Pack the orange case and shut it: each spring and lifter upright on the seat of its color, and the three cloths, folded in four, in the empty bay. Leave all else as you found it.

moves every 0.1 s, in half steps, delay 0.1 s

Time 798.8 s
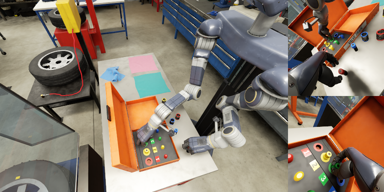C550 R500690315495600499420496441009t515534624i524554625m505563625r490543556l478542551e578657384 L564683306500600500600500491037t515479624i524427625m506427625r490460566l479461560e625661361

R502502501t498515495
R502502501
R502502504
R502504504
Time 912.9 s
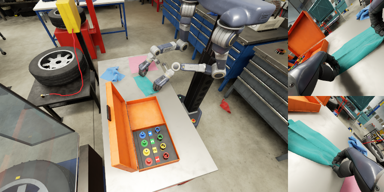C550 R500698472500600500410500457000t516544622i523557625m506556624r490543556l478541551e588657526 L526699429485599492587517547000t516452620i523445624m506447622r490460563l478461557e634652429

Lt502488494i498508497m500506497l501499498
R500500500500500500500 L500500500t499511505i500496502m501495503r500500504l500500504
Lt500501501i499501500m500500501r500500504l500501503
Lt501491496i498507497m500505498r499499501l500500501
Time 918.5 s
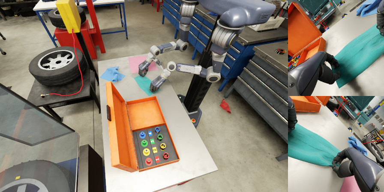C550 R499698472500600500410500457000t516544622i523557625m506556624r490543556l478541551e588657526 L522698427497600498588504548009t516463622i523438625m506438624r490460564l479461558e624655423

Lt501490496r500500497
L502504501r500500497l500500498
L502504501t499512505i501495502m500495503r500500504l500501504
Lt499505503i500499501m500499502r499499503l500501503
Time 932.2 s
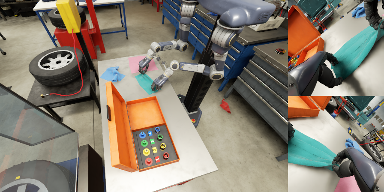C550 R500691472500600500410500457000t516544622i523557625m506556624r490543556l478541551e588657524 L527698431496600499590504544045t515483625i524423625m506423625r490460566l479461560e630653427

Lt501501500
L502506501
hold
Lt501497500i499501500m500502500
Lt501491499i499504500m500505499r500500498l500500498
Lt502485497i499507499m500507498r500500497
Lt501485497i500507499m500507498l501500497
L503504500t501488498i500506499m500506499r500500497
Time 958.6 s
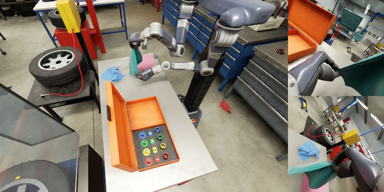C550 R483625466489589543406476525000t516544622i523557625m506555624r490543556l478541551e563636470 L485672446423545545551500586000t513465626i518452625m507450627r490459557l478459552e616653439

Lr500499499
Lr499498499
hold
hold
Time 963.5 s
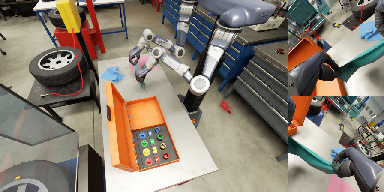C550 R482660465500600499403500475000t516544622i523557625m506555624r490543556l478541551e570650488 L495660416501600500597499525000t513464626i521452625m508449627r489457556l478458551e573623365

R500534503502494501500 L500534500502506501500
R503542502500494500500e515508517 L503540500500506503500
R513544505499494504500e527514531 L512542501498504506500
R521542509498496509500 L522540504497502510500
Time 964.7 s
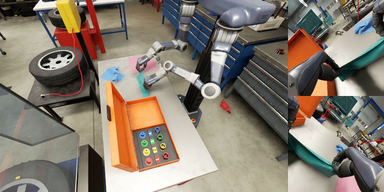C550 R494682469482598495406481471000t516544622i523557625m506555624r490543556l478541551e587656527 L507683419481598497596519520000t513464626i521452625m507449627r489457556l478458551e596637368

R537530511496500515500 L538528510496500515500
R537530511496500515500 L538528510496500515500
R540530511495500513500 L539528508496500515500
R540528511495502513500 L538528510497500513500
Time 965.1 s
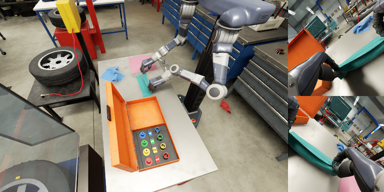C550 R502689471471595492409470471000t516544622i523557625m506555624r490543556l478541551e590652545 L514689421471595494593530519000t513464626i521452625m507449627r489457556l478458551e605639368

R537524511496500512500 L535522510499500512500
R531518509498500509500 L531516509498500509500
R523512506498500506500 L523512506498500506500
R518508504499500504500 L518510504499500504500
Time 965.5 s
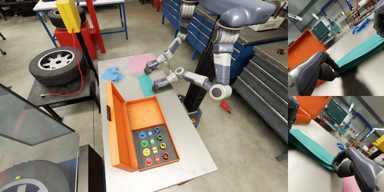C550 R509694473463592489412461472000t516544622i523557625m506555624r490543556l478541551e593648553 L522694423462592493590539519000t513464626i521452625m507450627r489457556l478458551e609639368

R510504503499500502500
L504500501
hold
hold
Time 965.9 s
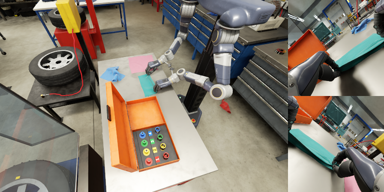C550 R511695473461591488413460473000t516544622i523557625m506555624r490543556l478541551e594647554 L524695424460591493590540519000t513464626i521452625m507450627r489457556l478458551e610639368

Rt502519492i498488496
Rt502518492i498489496m499492496 L503498500499500502500t504472489i499510496m497513492r500501502l500501501
Rt501512495i499492497m500494497r499499502l500500501 Lt503488496i502497500m499501496r500502506l501501503
R502498501t500499500i500499499m500501500r500499504l500499503 Lt502495498i502495500m499497497r500501506l501503506
Rt499490502i501504500m501505501r500497507l500499505 L504498498498500499500t501503499i502486501m498490498r500502508l501502507
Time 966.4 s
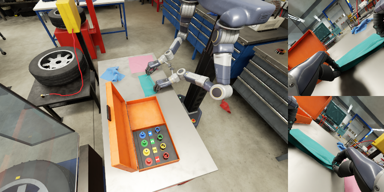C550 R511695473461591488413460473000t516544622i523557625m506556624r490542557l478541552e594647554 L524695424460591492589541518000t514464625i523450625m509448626r490459559l478459553e610639368

R504498501t499488502i500505500m500506501r500498508l500499504 L506498499t501499499i501492500m498496499
R506496502t499485502i500508501m500508501e494496508 L506498502t501508499i501486498m498489499
R507496501t500493501i500504501m500504501l500500502 L506496502t500503500i500497499m499496500l500500501e489492491
R509496502t500495500i500505500m500505500 L509494502t500508500i500494499m500493500e472486483
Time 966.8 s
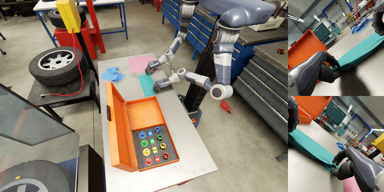C550 R512695473461591488413460473017t515530624i523563625m506563625r490540565l478540556e593647555 L525695423460591492590541518013t515466624i524438625m506439624r490460566l479461559e610639368

R509494502t500497500i500503500r500500501 L510494503i500497501m500496501e460480479
R510494503t500496500i500505500m500505500l501500501 L510494503t500507501i500495501m500494501e448476479
R512492504 L510492503t500504500e439472480
R516482505502500497500t500495500i500505500m500505500 L515482504501500496500t500505500i500495500m500495500e461476485
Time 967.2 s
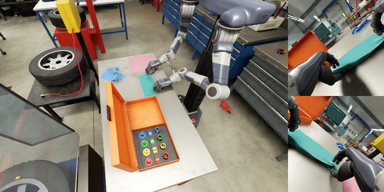C550 R514694474461591488413460473026t515526624i524567625m506568625r490540566l478540558e593646556 L526694424460591492590541518026t515473625i524433626m506432625r490460566l478461559e601635364

R521472506503500492500i500503500m500503500l500499501 L521472506502502491500t500503500i500498500m500498500
R523464506504500488500t500495500i500505500m500505500 L524464508501500488500t500506500i500495500m500495500
R523460506505500487500i500503500m500503500 L523460506501500486500t500503500i500497500m500497500
R515460504504500485500t500495500i500505500m500505500l500500501 L515460504502500484500t500506500i500494500m500494500
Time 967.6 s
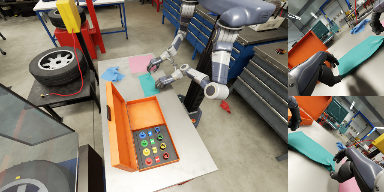C550 R518687475467594490410466472036t515522624i524572625m506573625r490540566l478539559e593645558 L531688425467594493592534518035t515478625i524428626m506428625r490460566l478461559e597631361

R506464502505500484500i500503500m500503500 L506464502504500482500t500503500i500497500m500498500
R500468500505500484500t500495500i500504500m500504500 L500468500502500484500t500505500i500495500m500496500
R501472498504500485500m500503500 L500472500503500487500i500498500
R501478498503500490500t500497500i500503500m500503500l501500500 L500480503503500490500t500504500i500497500m500496500
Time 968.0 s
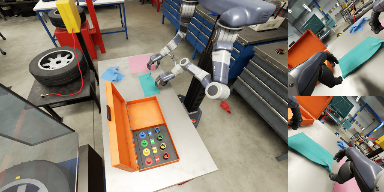C550 R519680475479598494407478471045t515517624i524577625m506577625r490540566l478539560e592646556 L532680425478597495596522519045t515483624i524423626m506423625r490460566l478461559e597629359

R502486501502500494500 L502486501502500494500
R502492501 L502490501m500499500
hold
R500498500500500500500 L502500501500500500500
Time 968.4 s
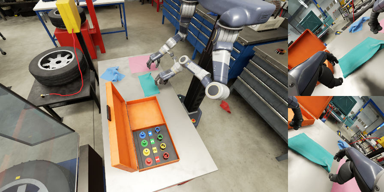C550 R520678475483598495406482471049t515515624i524579625m506579625r490540566l479539559e592648553 L532678426482598496596518519050t514486624i524421626m506421625r490460566l478461559e596628359

hold
R502500501
hold
L502498501
R498500499500496500500 L500498503500504500500
R495498493501488498500 L499498504500510497500
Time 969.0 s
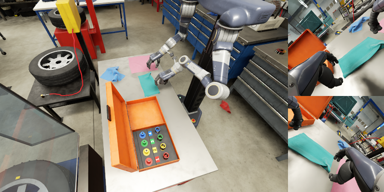C550 R519678475483598495406482471049t515515624i524579625m506579625r490540566l479539559e592648553 L532678426482598496597518519050t514486624i524421626m506421625r490460566l478461559e596628359

R490496490501480498500t500499500i500501500m500501500 L497498508500518497500i500499500m500499500
R483496486502474497500 L494496511500526497500
R480496484502470497500t500498500m500501500e485512483 L495496513500532497500t501501500i500498500
R481494482502468497500i500501500 L495496513498532496500m500499500
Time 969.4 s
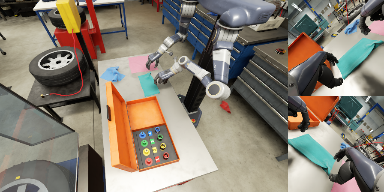C550 R517677473486599494411485458051t515514624i524580625m506580625r490540566l479539559e591649550 L531677427484599498599516506051t514486624i524421626m506420625r490460566l478461559e595624356

R481494485504466498500i500501500m500501500 L495494513498532496500m500499500
R480492484503466500500 L495494513500532497500t500501500
R480494484501468498500t501499500i500501500m500501500 L496496512501532496500t500502500i500499500m500499500e471444482
R480494484502468497500i500501500m500501500 L496498512501532496500e465442486
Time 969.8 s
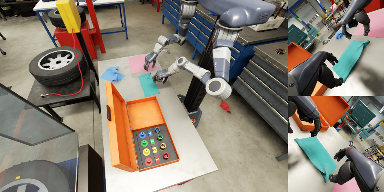C550 R512676469489599493424487437053t514513624i524581625m506581625r490540566l479539559e588653544 L530677430487599500597513482052t515487624i524419626m506419625r490460566l478461559e590615352

R480494484502468497500t500499500i500502500m500501500 L495496513500532497500m500499500
R482494484504468498500t500499500m500501500 L495496513500532497500
R482496484504468498500t500499500m500501500 L495498513498532496500t500501500i500499500m500499500
R484498482502466497500t500499500m500501500 L495498513499530494500m500499500
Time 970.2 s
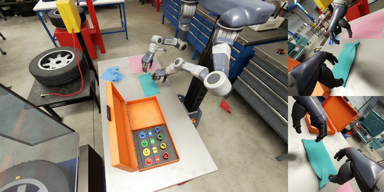C550 R508675465493600493440490420055t515512624i524582625m506582625r490540566l479539559e587657525 L528676433490599503590510459055t515488624i524418626m506418625r490460566l478461559e582602350

R485498480501466498500t500498500i500501500m500501500e478484376 L495500513501530496500t500501500i500498500m500498500
R486500482503468500500t500499500m500501500 L495500513500532497500m500499500
R488504480504468498500t500499500i500501500m500501500 L492502517498532499500t500501500m500499500
R487506477504468498500m500501500 L491504521498532499500
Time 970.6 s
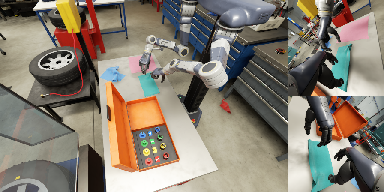C550 R504675461497600493462493408057t515511624i524583625m506583625r490540566l479539559e583654499 L527676435494600504578507438057t515489625i524417626m506417625r490460566l478461559e572589352

R490508474503468500500t500499500i500501500m500501500 L492506524497532500500t500501500m500499500
R495512471503468500500 L492508524497530500500
R498514470502468497500t500499500i500501500m500501500 L492510524497530500500t500501500i500499500m500499500
R498514470502468497500 L492512524496532499500
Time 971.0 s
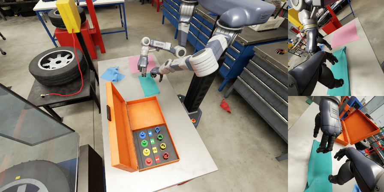C550 R502677455500600495485496401059t515510624i524584625m506584625r490540566l479539559e574651489 L525678440496600504561506421058t515490625i524417626m506416625r490460566l478461559e560580359

R498514470503468500500t500499500i500501500m500501500 L492512524496532499500t500501500m500499500
R498516473503468500500 L491514521497532500500
R500520474501470498500t500499500m500501500 L494516518497532500500t500501500i499499500m500499500
R500528474501472498500 L495518516497530500500
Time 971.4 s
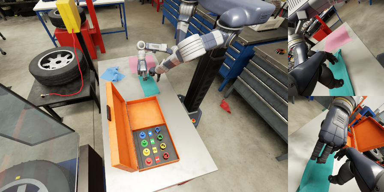C550 R501681448502600498510498401060t515509624i524585625m506585625r490540566l479539559e567647485 L522681445497600502540503409060t515491625i524416626m506415625r490460566l478461559e549572372

R500540480501480498500e479488488 L495530516497522500500
R501554488e492496497 L495548513
R504554495 L498552509500502500500
R506544499 L500542503
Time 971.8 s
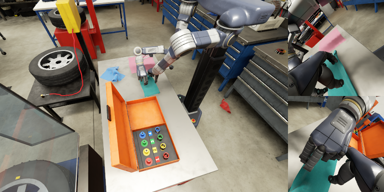C550 R501690444504600499525498403061t515509624i524585625m506585625r490540566l479539559e562645483 L521688448497600501525501403061t515491625i523415626m506415625r490460566l478461559e543574381

R504526501 L502526501
R502510501 L502510501
R502502501
hold
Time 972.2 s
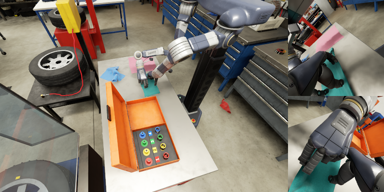C550 R501697443504600499524498403061t515509624i524585625m506585625r490540566l479539559e563646484 L521694448497600501525502403061t515491625i523415626m506415625r490460566l478461559e542580381

hold
R503500500 L502500501
R503504500 L500502500
R502506501 L500504500
R502506501 L500502500
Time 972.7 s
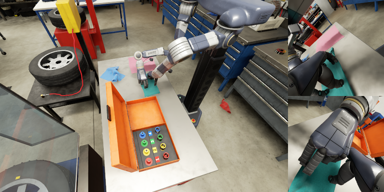C550 R501697443504600499524498403061t515509624i524585625m506585625r490540566l479539559e563646484 L520695448497600501525502403061t515491625i523415626m506415625r490460566l478461559e542581381

R503506502500498500500 L500502500
R503506502 L502502501
R503508502 L502502501
L499502502
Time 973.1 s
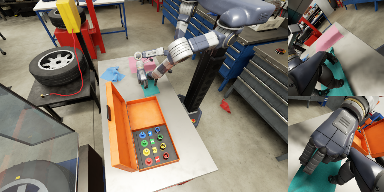C550 R501698443504600499525498403062t515508624i524585625m506585625r490540566l479539559e563646485 L520696448497600501525502403061t515491625i523415626m506415625r490460566l478461559e542581381

R503506502 L499504502
L502504501
hold
Rm500501501 L502502501
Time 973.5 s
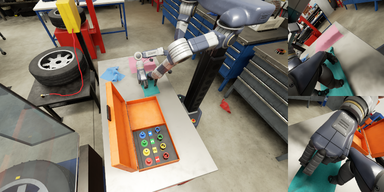C550 R501698443504600500525499403062t515508624i524585625m506585625r490540566l479539559e563646485 L520696448497600501525502403061t515491625i523415626m506415625r490460566l478461559e542582381

L502502501
L502502501
Rt500504500i500498500m500499500 L502504501t500496500i500501500m500502500
Rt500511500i500495500m500495500r500501498l500500498 L502504501t501488499i500505500m500506499r500499498l501499498
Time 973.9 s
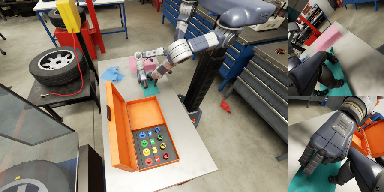C550 R501698443504600499525498403062t515508624i524585625m506585625r490540566l479539559e563646485 L520697448497600501525502403061t515491625i523415626m506415625r490460566l478461559e542583381

Rt501518499i499491500m500492499r500500497 L500504500t501480498i500510500m500510499r500500497
Rt501518499i499492500m500491499l501500497 L500504500t501482497i500510499m500510498l501499497
Rt501511498i500494499m500493499r500500497 Lt500490499i500508499m500507499r500500497
Rt500505499i500495499m500495500r500500497l501501498 L502502501t500497500i500505499m500505500r500500497l501500498
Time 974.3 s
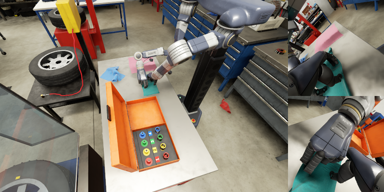C550 R501698443504600500525499403038t516523624i523576625m506577624r490540564l479539557e563646485 L520698448497600501525502403032t516472622i523425625m506425624r490460563l479460557e542584381

Rt499500500i500496500r500500497l500500498 L500502500t499502501i500503500l500500498
R503506502t499498501i500498501r500500497l500500498 L500502500t499503501m500502501r500500497l500500498
Rm500499501r500501498l500500498 L502504501r500499498l500499498
R502508504m500499501l500501500 Lt500503501l500499500
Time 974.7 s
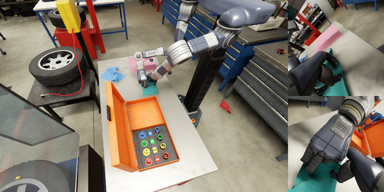C550 R501698443504600499525498403032t516525623i523572625m506573624r490540560l479540554e563646485 L520698448497600501525502403029t515473623i523428625m506429624r490460560l479460554e542584381

Ri500499500m500499501r500501501l500500501 L503506500r500499501l500500501
Rr500500502l500500502 L501506498r500500502l500501502
Rt499497501i501500500 Lt500504501l500500502
Rt499493501i501504500m500504501r500500502l500500502 Lt500508501i501496501m500495501r500500502l501501502
Rt499489501i500508500m500508501r500499503l501499503 Lt500513501i501492501m500491501r500500504l501501503
Rt499487501i500509500m500510501r500499503 Lt500514501i500491501m500490501r500500505l501501503
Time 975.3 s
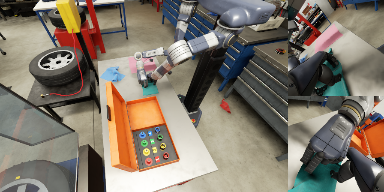C550 R501698443504600499525498403032t516525624i524572625m506572625r490541562l478540556e563646485 L520698448496600501525502403030t515474624i523428625m506428625r490459561l478460556e542584381

Rt500487501i500507500m500510501r500500502l500499503 L503506500t500514501i500491500m500492500r500501503l500500502
Rt500489500i500503500m500508500r500500502 Lt500513501i500492500m500494500r500500502l500500502
R502508504t500490500m500506500l500500501 Lt501514500i500492500l500500501
L501506498t501512500
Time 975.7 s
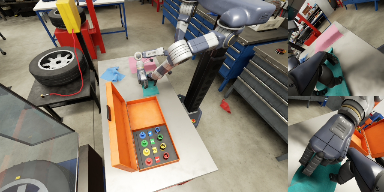C550 R501698443503600499525498403052t515514624i524581625m506581625r490540565l479539559e563646484 L520698448496600501525502403049t514483624i524419625m506418625r490460566l479461559e542584382

Rt499494500 Li500501500m500501500
Lt502508500
Rt499501501 Lt501500500i501500500
Rt500513500i500494500m500495500r500501499l500500499 Lt502487499i500504500m500505499r500500498l500500499
Rt501524497i499489499m500490499r500500497l500500497 Lt502475497i499509499m500510498r500500497l501500497
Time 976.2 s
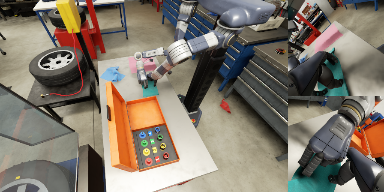C550 R501698443504600499525499403057t516511624i524581625m506584625r490540566l479539560e563646484 L520698448497600501525501403056t514489624i524418625m506418625r490460566l479461560e542584382

R502510504t502531494i499486498m500486498l501500497 L503506500t503469494i499514499m500514497
Rt502526493i499487497m500486497r500500497 Lt502475494i499514498m500512497r500500497
R502506504t500510498i500492499m500491499r500500497l501501497 Lt501490498m500508499r500500497l501500497
Rt499498502m500496501 L503506500t500502502i500505500m500503501
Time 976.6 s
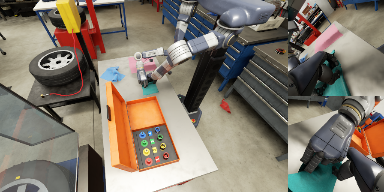C550 R501699443504600499525498403011t517541619i523566623m506569622r491540562l479539557e563646485 L520699448497600501525502403012t517459619i523431624m506433622r490460563l479461557e542585381

R502504504t499492504m500500502r500500497 Lt499507504i500501501r500500497
R502506504t499493503i500500501r499500497l500500498 Lt499507503i501500501m500500502r500500497l500500498
Rt499494502m500501502l500500498 Lt499506502
R502508504r499501499l500501499 Li501500501r500499498l500499499
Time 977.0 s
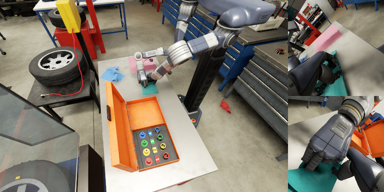C550 R501699443504600499525498403013t516537622i523563624m506566623r490540559l479540554e563646485 L520699448496600501525502403015t516464622i523434624m506434624r490460559l479461554e542585381

Rt499494502i501501501r500502500 L501508498r499498500
Ri501502501m500502501r500501501l500500501 Lt500505502i500499501m500499501l500499501
R502508504t499490502i501506501m500505501r500500502l501499502 Lt500509502i500495501m500495501r500500502l500500503
Rt499485502i500511501m500508502r500499506l501497503 L504508498t500514502i500491501m500491501r500503504
R502508504t499484502i500511501m500509502l500499505 Lt500516502i500490501m500490501r500501506l501502503
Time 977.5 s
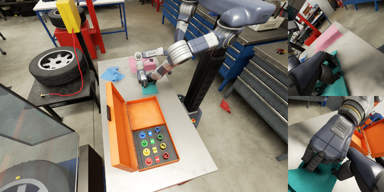C550 R501698443504600499525498403019t516533623i524565625m506568624r490541560l479540554e562646485 L520698449496600502525502403019t515467623i523433625m506433625r490459560l479460555e542585381

Rt499484501i500510500m500508501 L501508498t500516501i501491500m500492500l501502503
R502508504t500486501i500507500m500507501r500500502 L501508498t500514501i501494500m500494500r500499503
Rt500488501i500502500m500506501r500500502l500500502 Lt500513500i501496500r500500502l500500502
Rt500490501i500499500 Lt501511500r500500501
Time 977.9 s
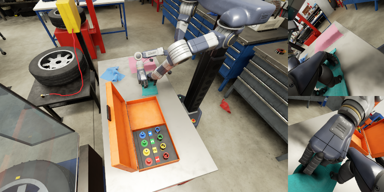C550 R501698443504600499525498403042t515520624i523577625m506575625r490540565l478539559e562646485 L520698449497600501525502403041t514479624i524423625m506423625r490460565l479462558e542584382

Rt500502500i500499500m500500501 L502506497t501498500i500501500m500501500l500499501
Rt500513498i500496499m500495499r500500498l501501498 Lt502486499i499505500m500505499r500499498l500499499
Rt501524495i499491499m500490498r500500497 L503508500t502475496i499511499m500510498r500500497l501499498
R503506505t502529492i499488498m500487496l501501497 Lt503470492i498514497m500513496l501500497
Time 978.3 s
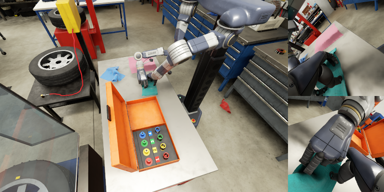C550 R501698443503600499525499403036t516524623i523575625m506574624r490540565l479539559e563646484 L520698448497600501525502403037t515477623i524424625m506425625r490459565l479461558e542584382

R502506504t502522493i499489498m500489497r500500497l501500497 L503506500t502477493i499513497m500511497r500500497l501500497
Rt500509498i500493499m500493499r500500497 Lt501491498i499508499m500507499r500500497
R502504504t499497503i500498501m500498502r500500497l500500498 L503504500t500502502i500503500m500501501r500500497l500500498
R502506504t499493504i500500501m500500502r500500497l500500498 Lt500506503i500502501m500500502r500500497l500500498
